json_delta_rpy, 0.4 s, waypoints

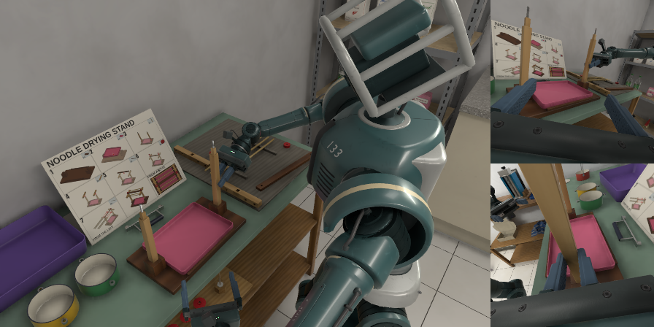R 443 -217 146, 40 81 -42, 89 -45 0, 19. L 387 146 123, 38 -92 12, -92 -39 -3, 110. Base. Camera 194 700 932, 13 -79 -60, -99 -16 -1

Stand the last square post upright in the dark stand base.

{"right": {"position": {"x": -0.1, "y": 0.1, "z": -10.5}, "grip": 0.00}, "left": {"rotation": {"roll": 0.1, "pitch": 0.0, "yaw": 0.0}}, "base": {"forward": -0.1, "left": 0.0, "turn_left": 0.0}}
